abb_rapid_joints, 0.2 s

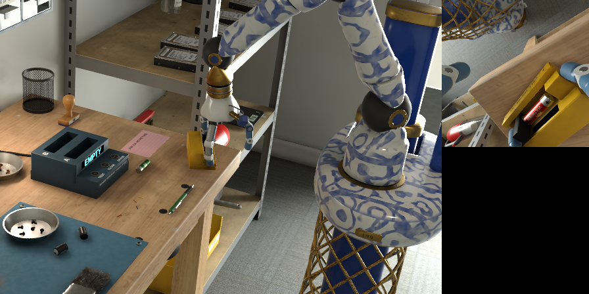R joints 50 24 -29 118 7 48 -20, 133 -357 38, -12 10 -99, 44 -88 -14, 112, tips 0 -64 147, 56 32 146, -55 31 147. Torso joints 526. Camera 1647 113 870, -85 -26 -46, -35 93 11
MoveAbsJ [50.4,23.6,-28.7,117.8,7.2,48.5,-19.8], vmax, fine, tool0;
g_MoveTo 111.8;
Set_thumb [0.0,-64.2,146.7];
Set_index [55.5,31.7,146.4];
Set_middle [-55.2,31.4,146.6];
Set_torso [525.5];

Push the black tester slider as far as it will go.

MoveAbsJ [49.9,23.9,-28.5,117.4,7.4,48.6,-19.2], vmax, fine, tool0;
g_MoveTo 113.5;
Set_thumb [0.0,-59.7,146.7];
Set_index [58.3,33.6,146.9];
Set_middle [-58.5,33.3,146.6];
